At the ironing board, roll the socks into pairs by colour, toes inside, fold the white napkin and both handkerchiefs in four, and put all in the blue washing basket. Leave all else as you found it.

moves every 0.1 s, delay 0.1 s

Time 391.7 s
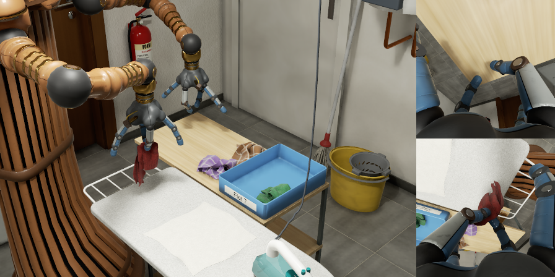C531 R439752669497600499463500593002t500502675i616500677m497523675r385500677e404649578 L477780790500600500450500414034t500527679i646500657m500473679r354500658e428687880

R491483490500485501500
R492484488500484501500
R491484487500484500500
R490484487500484500500
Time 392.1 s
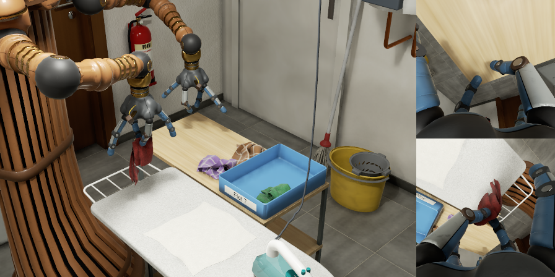C531 R436745664497600498442500581002t500502675i616500677m496523675r385500677e397642575 L477780790500600500450500414034t500527679i646500657m500473679r354500658e428687880

R490485486500485500500e484484494
R490486485500485500500
R490487484500484500500
R489488483500484500500
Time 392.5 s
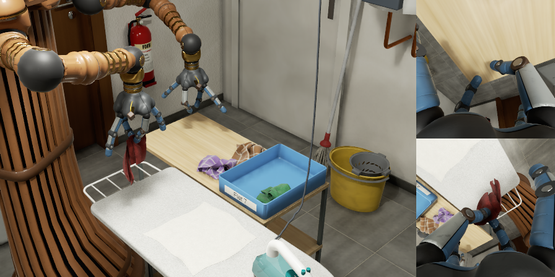C531 R432738658498600498424500564002t500502675i616500677m496523675r385500677e388636571 L477780790500600500450500414034t500527679i646500657m500473679r354500658e428687880

R489489482500485500500
R489490482500485500500
R488491481500484500500
R488492481500484500500e475490494
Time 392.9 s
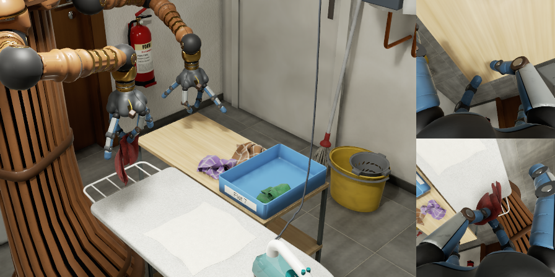C531 R427734650499600497410500544002t500502675i616500677m495523675r385500677e377632566 L477780790500600500450500414034t500527679i646500657m500473679r354500658e428687880

R489494482500486500500e476491494
R490495484499489501500e480497493
R492497488499492501500e486498495
R495499493500495500500
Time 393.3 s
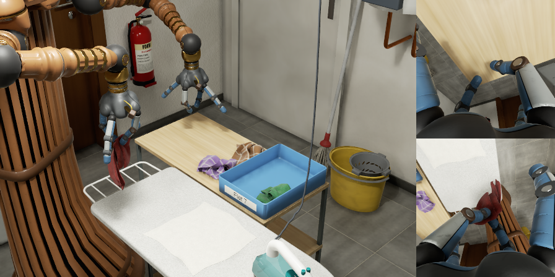C531 R424732643499600497404500527002t500502675i616500677m495523675r385500677e367629564 L476780790500600500450500414034t500527679i646500657m500473679r354500658e428687880

R497499497
hold
hold
hold
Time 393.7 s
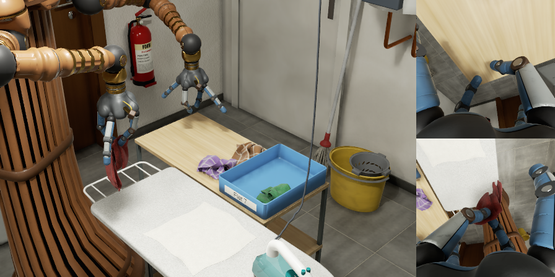C531 R423732642499600497403500525002t500502675i616500677m494523675r385500677e366629564 L477780790500600500450500414034t500527679i646500657m500473679r354500658e428688880

hold
hold
hold
hold
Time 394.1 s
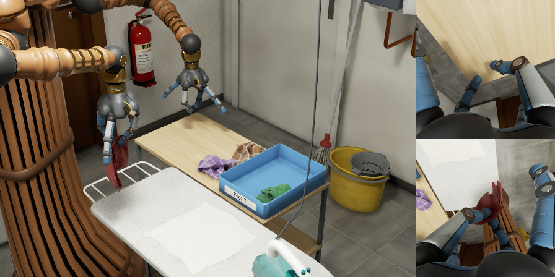C531 R423732642499600497403500525002t500502675i616500677m494523675r385500677e366629564 L477780790500600500450500414034t500527679i646500657m500473679r354500658e428687880

hold
hold
hold
hold
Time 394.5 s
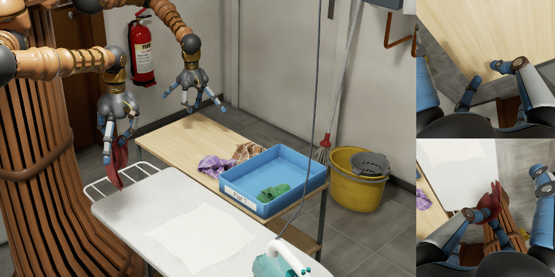C531 R423732642499600497403500525002t500502675i616500677m494523675r385500677e366629564 L477780790500600500450500414034t500527679i646500657m500473679r354500658e428687880

hold
hold
hold
hold
hold
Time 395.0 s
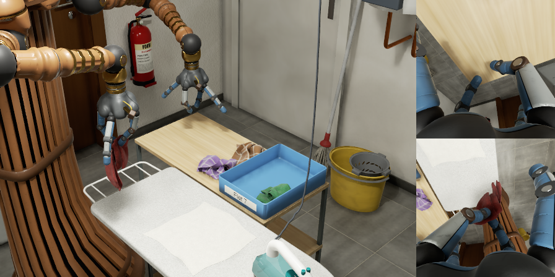C531 R423732642499600497403500525002t500502675i616500677m494523675r385500677e366629564 L477780790500600500450500414034t500527679i646500657m500473679r354500658e428687880

hold
hold
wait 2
R500501500500499500500
R501503502500497500500
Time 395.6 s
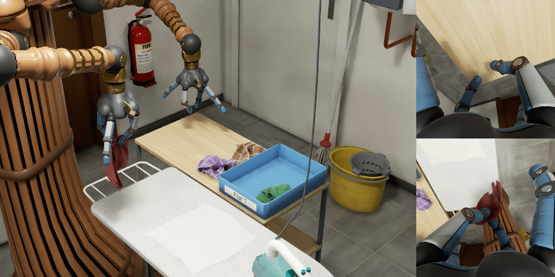C531 R423732642499600497403500525002t500502675i616500677m494523675r385500677e366629564 L476780790500600500450500414034t500527679i646500657m500473679r354500658e428687880

R503505504500496500500
R505507506500494500500
R507509508500492499500
R507511509500492499500
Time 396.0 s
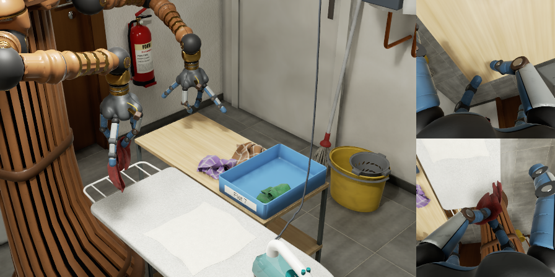C531 R426735645499600497401500516001t500502675i616500677m494523675r385500677e372632565 L477780790500600500450500414034t500527679i646500657m500473679r354500658e428687880

R507512509500492500500
R507512509500491500500
R506512509500491499500
R506512509500491499500e517507506
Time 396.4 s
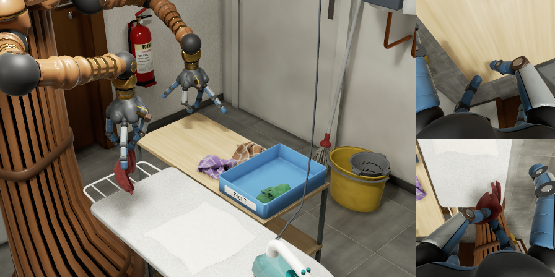C531 R430741649500600497400500502001t500502675i616500677m494523675r385500677e380637566 L477780790500600500450500414034t500527679i646500657m500473679r354500658e428687880

R506512508500492500500
R506512508500492500500
R506513508500491499500
R505513508500491499500
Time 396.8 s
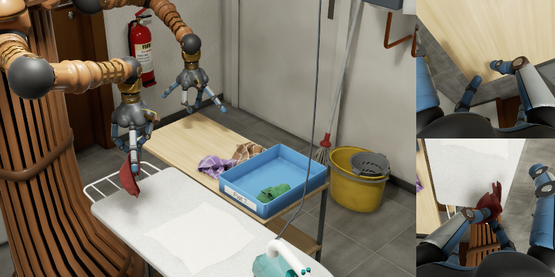C531 R433747653500600496401500489001t500502675i616500677m494523675r385500677e387641569 L477780790500600500450500414034t500527679i646500657m500473679r354500658e428688880

R505513508500492500500
R505513507500491500500
R505513507501491499500
R504513507501492499500
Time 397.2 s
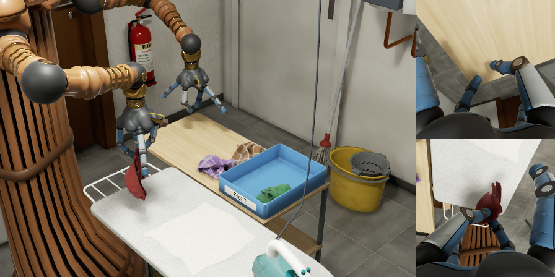C531 R436753657500600497403500475001t500502675i616500677m494523675r385500677e393646571 L477780790500600500450500414034t500527679i646500657m500473679r354500658e428688880

R503514506500493499500
R503514507500493500500
R503515507500493500500
R503515506500494499500e512509508
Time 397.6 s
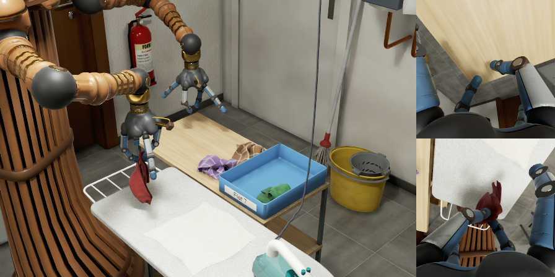C531 R438760660500600497406499465001t500502675i616500677m493523675r385500677e398651574 L477780790500600500450500414034t500527679i646500657m500473679r354500658e428688880

R504514506500494499500
R504513507500494500500
R505513507500496500500
R506512505500498500500
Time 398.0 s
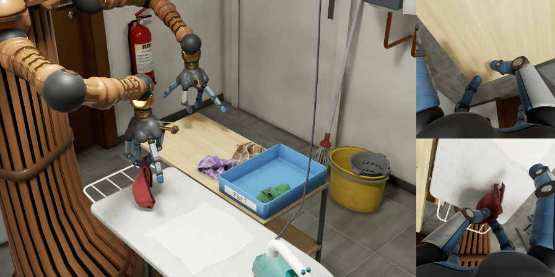C531 R441766663501600497410499457001t500502675i616500677m493523675r385500677e403655577 L477780790500600500450500414034t500527679i646500657m500473679r354500658e428688880

R503507503
hold
hold
hold
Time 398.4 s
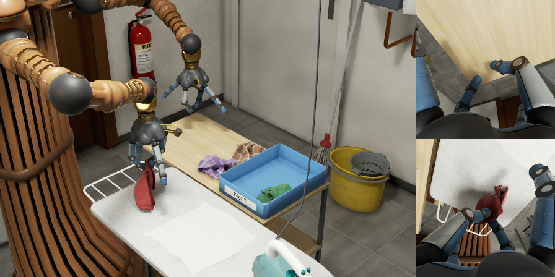C531 R442768664501600497410499457001t500502675i616500677m493523675r385500677e405656578 L477780790500600500450500414034t500527679i646500657m500473679r354500658e428688880

hold
hold
hold
R503504503500500501500
R507510507
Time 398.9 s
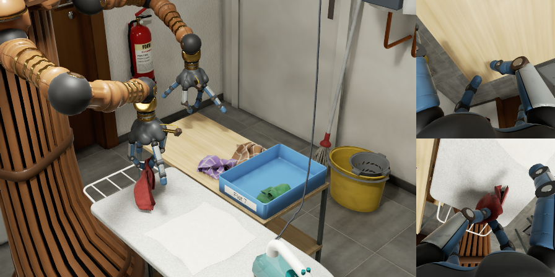C531 R443769664500600497410499457001t500502675i616500677m493523675r385500677e406657579 L476780790500600500450500414034t500527679i646500657m500473679r354500658e428688880

R509512508499500501500
R509511508
R509510508
R509510508500500501500
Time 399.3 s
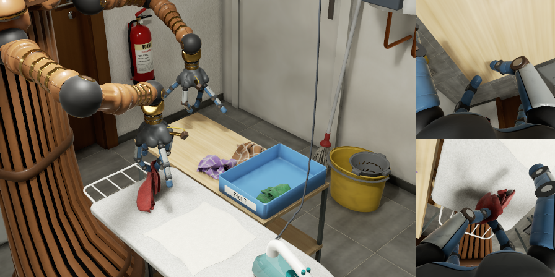C531 R448774668499600496410497457001t500502675i616500677m493523675r385500677e411662583 L477780790500600500450500414034t500527679i646500657m500473679r354500658e428688880

R509510508
R509510508499500501500
R510510508
R510510509500500501500
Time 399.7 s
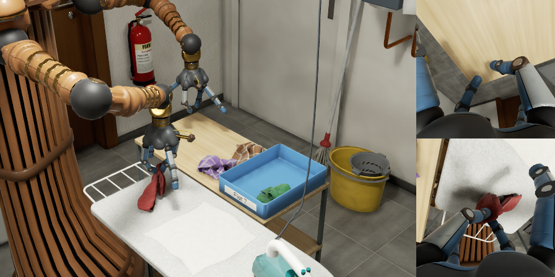C531 R452779672496600495410494457001t500502675i616500677m493523675r385500677e417666589 L477780790500600500450500414034t500527679i646500657m500473679r354500658e428688880

R509511508500500501500
R509510508499500501500e513507515
R509510508499500501500e514506517
R510510508499500501500
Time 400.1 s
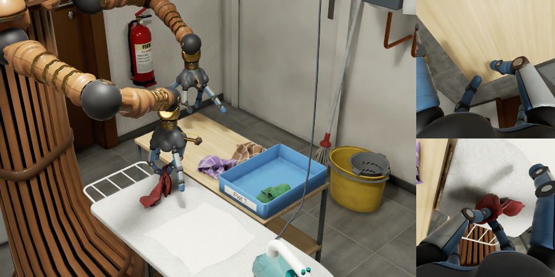C531 R457784676494600493410491457001t500502675i616500677m493523675r385500677e422669595 L477780790500600500450500414034t500527679i646500657m500473679r354500658e428687880

R510510509499500502500
R510509509499500502500
R510509508499500501500
R509510508499500501500
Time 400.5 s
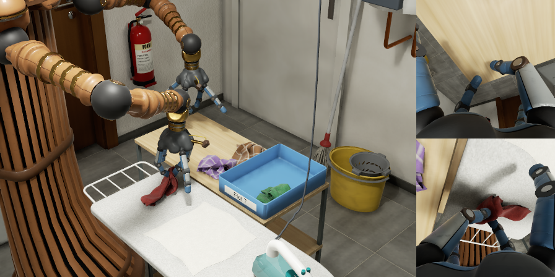C531 R462789680490599492410488457001t500502675i616500677m493523675r385500677e427673601 L477780790500600500450500414034t500527679i646500657m500473679r354500658e428687880

R509510508499500502500
R509509509
R510509508499500501500
R510510508t500517488
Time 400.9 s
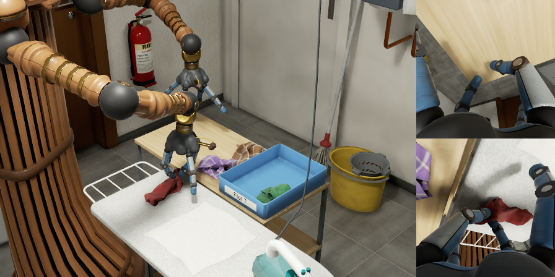C531 R467794683487599490411484458001t500502675i616500677m493523675r385500677e431677608 L477780790500600500450500414034t500527679i646500657m500473679r354500658e428687880

R509509508500500501500
R507507506
R504504504499500500500
R502502503t500517488
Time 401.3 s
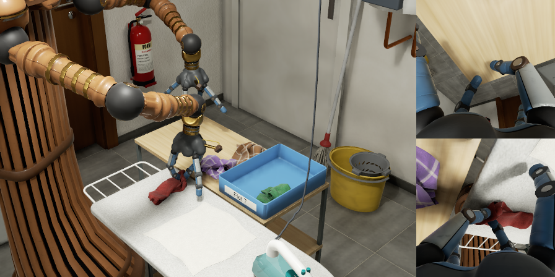C531 R471797686486598490411483458001t500503675i616500677m493523675r385500677e433680613 L477780790500600500450500414034t500527679i646500657m500473679r354500658e428687880

hold
Rt500518488m507474485
hold
Rt500518488m507474484
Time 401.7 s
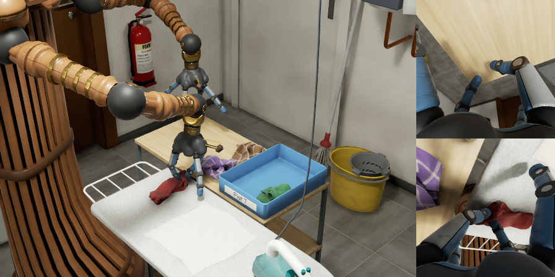C531 R471797687486598489411483458001t500503675i616500677m493523676r385500677e434681614 L477780790500600500450500414034t500527679i646500657m500473679r354500658e428687880

Rt500518488
Rt500508493i508500497m507479489r492500496
Rt500488502i516500491m507490498r480500489
R498499499501500500500t500476503i522500487m507498503r479500488
R498499499501500499500t500479503i520500487m507501503r484500489
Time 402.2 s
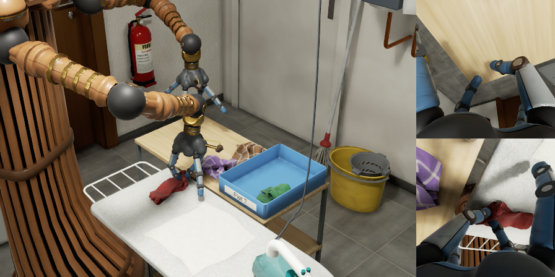C531 R471797687486598489411483458004t500496677i626500672m496520676r372500671e433681613 L477780790500600500450500414034t500527679i646500657m500473679r354500658e428687880

Rt500480501i513500490m504504504r486500489e501498501
R499499499501500499500t500492500i509500493m501502501
R499498500501500499500t500498500m499501500
R498498500501500498500
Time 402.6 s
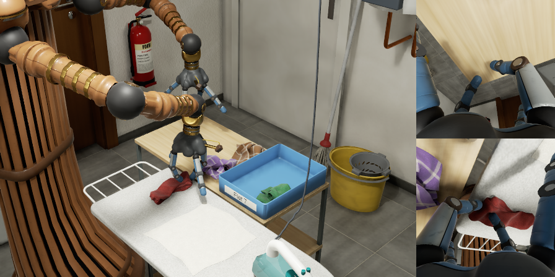C531 R471797687487599491411485458028t500475679i642500661m501523679r356500659e433680612 L477780790500600500450500414034t500527679i646500657m500473679r354500658e428687880

Rt500502500
hold
hold
R499495499500501499500
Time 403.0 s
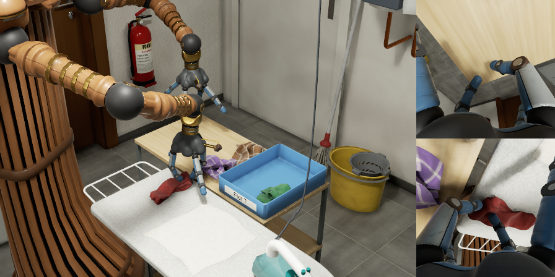C531 R471797687489599491410486458027t500477679i645500659m500523679r355500658e433680612 L477780790500600500450500414034t500527679i646500657m500473679r354500658e428687880

R498489498501502497500
R496481497503504494500
R494475496504506492500
R494476496503510493500e490488482
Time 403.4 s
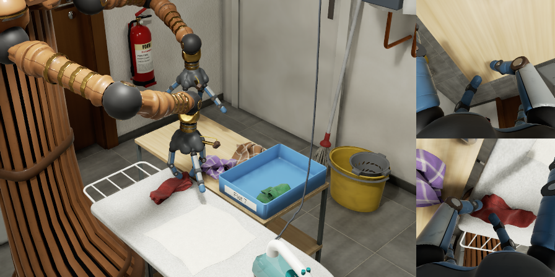C531 R470791686495600494408493462026t500477679i645500659m500523679r355500658e429675605 L477780790500600500450500414034t500527679i646500657m500473679r354500658e428687880

R493481495502514495500e492492487
R492486494501517498500e492495488
R491488493500518500500
R491489492500519500500
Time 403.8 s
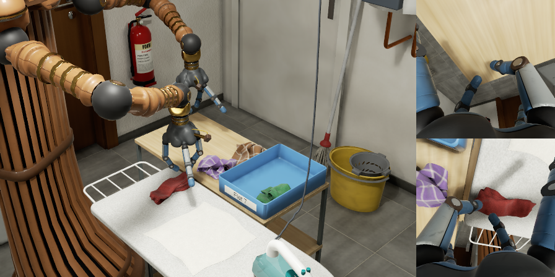C531 R468783684501600497401500483026t500477679i645500659m500523679r355500658e425672599 L477780790500600500450500414034t500527679i646500657m500473679r354500658e428687880

R490490491500519500500
R489491490500518500500
R489492489500518500500
R488494490500518501500e492500491
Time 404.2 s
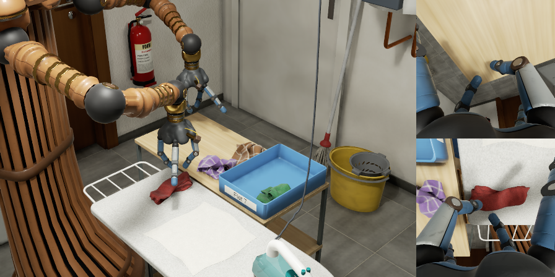C531 R464779680500600497401501513026t500477679i645500659m500523679r355500658e420673593 L477780790500600500450500414034t500527679i646500657m500473679r354500658e428687880

R489495490500519501500e492499491
R490496490500519500500
R490497491500518500500
R490499491500518500500
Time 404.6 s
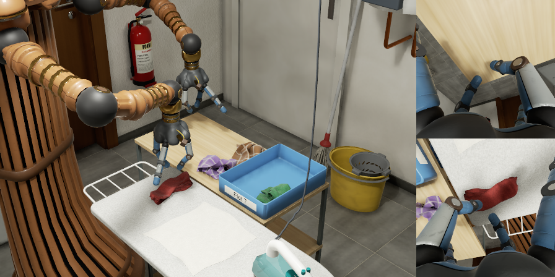C531 R459777676499600497409500541026t500477679i645500659m500523679r355500658e416673589 L477780790500600500450500414034t500527679i646500657m500473679r354500658e428687880

R490499491500518500500
R491499491500518500500
R491500492500519500500
R490500492500519501500
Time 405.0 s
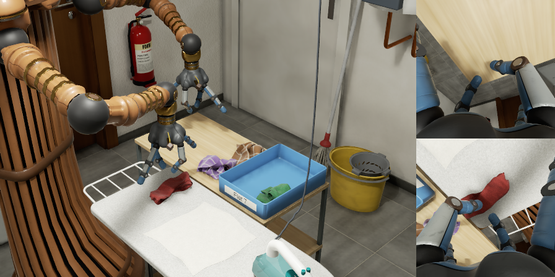C531 R456777672498600498424500565026t500477679i645500659m500523679r355500658e410676585 L477780790500600500450500414034t500527679i646500657m500473679r354500658e428687880

R490500492500518501500e492504494
R491500491500518500500
R491500492500518500500
R491500492500519500500
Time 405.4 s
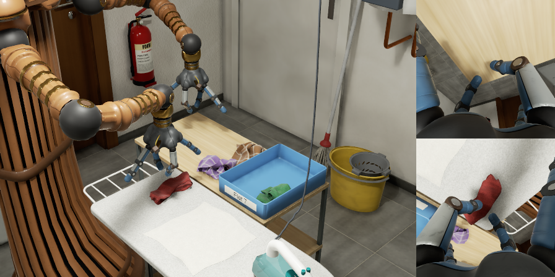C531 R452777669497600499446500584026t500477679i645500659m500523679r355500658e405679581 L477780790500600500450500414034t500527679i646500657m500473679r354500658e428688880

R491500492500519500500
R492500492499518500500
R492500492499518500500
R491500492500518500500
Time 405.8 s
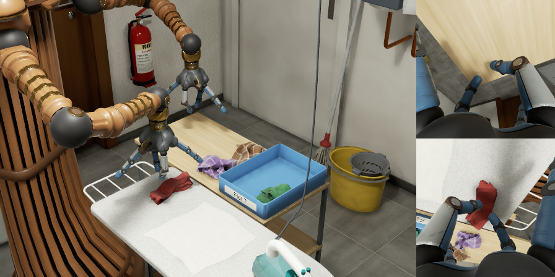C531 R449777666497600499473500596026t500477679i645500659m500523679r355500658e400683578 L476780790500600500450500414034t500527679i646500657m500473679r354500658e428688880

R491501492500518500500e488506494
R491501492500519500500e488506494
R492501492500519500500
R492501492500518500500
